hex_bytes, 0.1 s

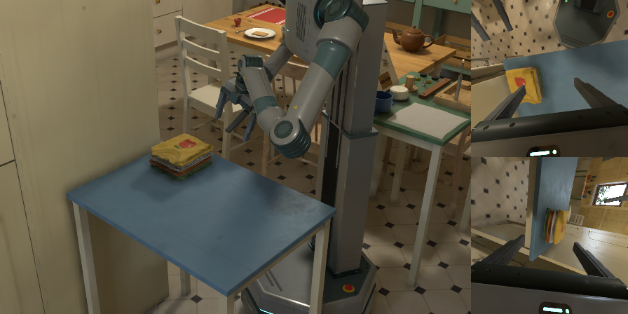R -36 1068 2224, -61 40 -68, -27 -91 -30, 128. L -4 964 1940, -23 95 20, 72 30 -63, 128. Base. Camera 1977, 0 49 87, 100 -1 0

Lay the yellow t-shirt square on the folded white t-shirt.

done
